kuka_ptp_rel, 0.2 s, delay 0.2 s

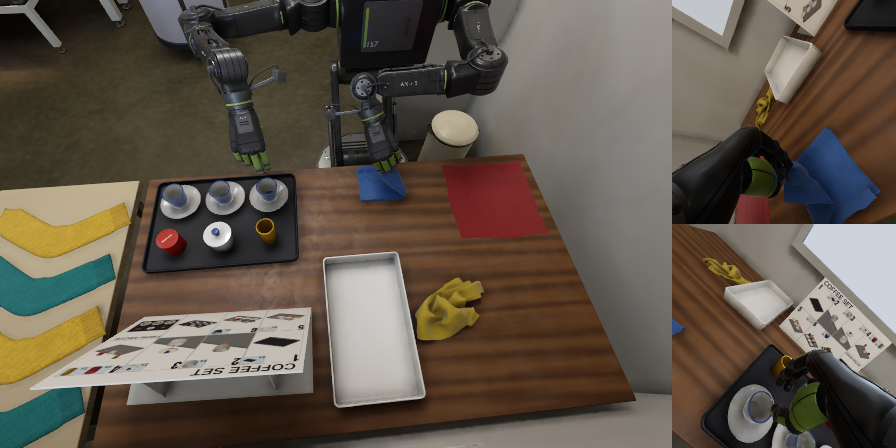R joints 82 80 -68 107 81 -69 21, 479 -383 171, 0 1 -100, 99 14 0, 24, tips 15 27 124, 24 66 126, 6 67 125, -10 40 66, -22 39 60. L joints 92 -4 -95 91 54 -106 86, 464 -56 92, 2 36 -93, -100 -4 -3, 0, tips 13 -49 121, 21 -57 126, 4 -54 124, -13 -51 122, -27 -54 109. Torso joints 320. Base. Camera 987 -245 802, -44 5 -90, 9 100 1

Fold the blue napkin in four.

R: PTP_REL {A1 0.20, A2 -0.06, A3 -0.10, A4 -0.03, A5 0.02, A6 -0.10, A7 0.02}
L: PTP_REL {A1 -1.07, A2 -3.92, A3 -1.14, A4 -5.10, A5 -0.67, A6 0.13, A7 -1.25}
